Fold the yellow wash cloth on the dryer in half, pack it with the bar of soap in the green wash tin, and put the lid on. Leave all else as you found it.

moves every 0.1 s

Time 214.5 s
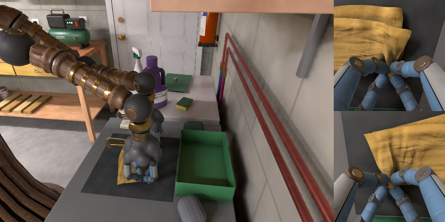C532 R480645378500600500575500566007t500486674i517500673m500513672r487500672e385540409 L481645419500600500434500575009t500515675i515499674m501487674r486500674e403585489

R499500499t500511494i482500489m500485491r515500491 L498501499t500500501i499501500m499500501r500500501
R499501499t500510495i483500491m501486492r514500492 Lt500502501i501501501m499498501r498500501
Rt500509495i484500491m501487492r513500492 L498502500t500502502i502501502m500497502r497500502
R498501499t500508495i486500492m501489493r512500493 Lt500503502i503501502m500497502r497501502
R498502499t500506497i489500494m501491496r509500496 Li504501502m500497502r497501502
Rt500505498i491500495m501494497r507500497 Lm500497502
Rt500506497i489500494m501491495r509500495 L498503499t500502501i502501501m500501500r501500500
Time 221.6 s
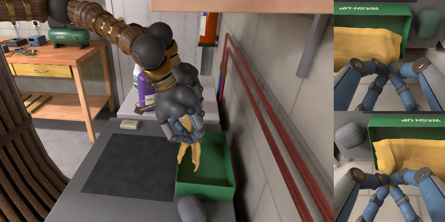C532 R520598373543590494572470563005t500487674i516501674m498512673r488501672e410515445 L525598415543590495445531578005t500512675i514497674m502488674r487500675e459552515

hold
hold
hold
hold
hold
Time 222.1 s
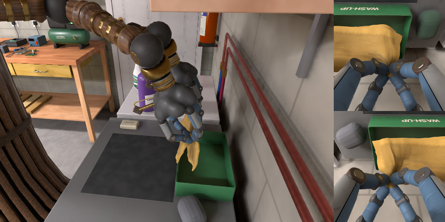C532 R519597373543590495572469563005t500487674i516501674m498512673r488501672e411515444 L524597414543590495445531578005t500512675i514497674m502488674r487500675e459553514

hold
hold
hold
hold
hold
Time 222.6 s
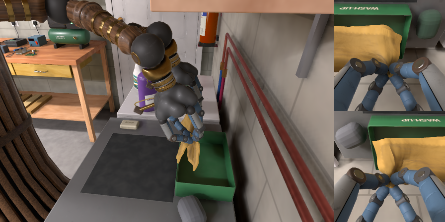C532 R519597373543590495572469563005t500487674i516501674m498512673r488501672e411515444 L524597414543590495445531578005t500512675i514497674m502488674r487500675e459553514

hold
hold
hold
hold
hold
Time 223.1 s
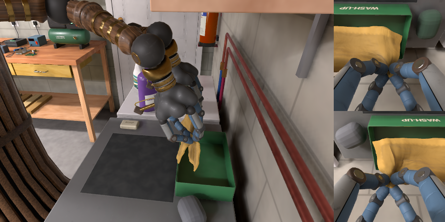C532 R519598373543590494572469563005t500487674i516501674m498512673r488501672e411515444 L525598414543590495445531578005t500512675i514497674m502488674r487500675e459553514

hold
R501505499501500503500 L501505499500500503500
R503511499501500506500 L503511499501500506500
R506517498501500508500 L505516498501500508500
R507520498502500509500 L506519498501500509500
